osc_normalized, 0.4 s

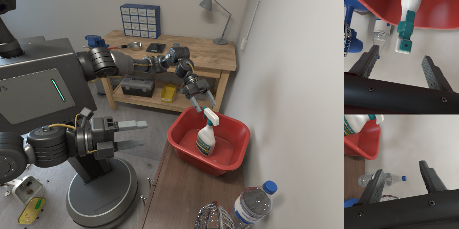R 483 251 409, 18 96 -22, 4 21 98, 61. L 383 598 284, 87 1 -50, -1 100 0, 76. Camera 776 166 767, -61 39 -69, 53 85 1

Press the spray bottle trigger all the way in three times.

[0.000, 0.000, 0.000, 0.000, 0.000, 0.000, -0.10, -0.272, -0.008, 0.156, 0.003, 0.009, 0.002, -0.46]
